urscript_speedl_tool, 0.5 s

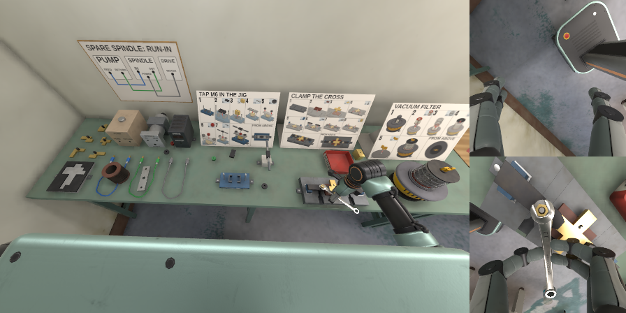R 444 680 231, 10 99 1, 75 -8 66, 8, tips 0 -14 130, 12 11 131, -12 11 132. L -328 777 -1, 0 100 0, 75 0 -67, 126, tips 0 75 145, 12 -74 147, -12 -74 147. Base. Camera 1609, 0 84 54, 100 0 0

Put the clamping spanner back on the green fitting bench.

speedl(in_tool([0.001, 0.004, 0.000, -0.01, -0.01, -0.05]), a=5) # right
rq_move(255) # right
set_thumb([0.000, 0.000, 0.000]) # right
set_index([0.000, 0.000, 0.000]) # right
set_middle([0.000, 0.000, 0.000]) # right
speedl(in_tool([0.000, 0.000, 0.000, 0.00, 0.00, 0.00]), a=5) # left
rq_move(0) # left
set_thumb([0.000, 0.000, 0.000]) # left
set_index([0.000, 0.000, 0.000]) # left
set_middle([0.000, 0.000, 0.000]) # left
set_base([0.000, 0.000, 0.000])
